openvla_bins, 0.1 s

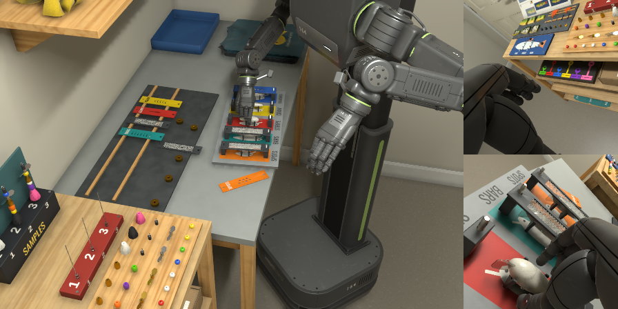R 63 -125 1787, 4 77 64, -13 64 -76, 23, tips 12 15 105, 13 64 105, 5 36 62, -8 34 55, -18 33 50. L 208 3 1120, 2 74 67, 77 -44 46, 81, tips 13 10 103, 18 -89 104, 3 -90 105, -11 -90 102, -24 -88 86. Base. Camera 1963, -2 -74 -67

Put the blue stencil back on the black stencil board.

126 123 124 128 128 128 99 128 128 128 128 128 128 128 128 128 128 128 128 128 128 128 128 128 128 128 128 128 255 128 128 128 128 128 128 128 128 128 128 128 128 128 128 128 128 128 128
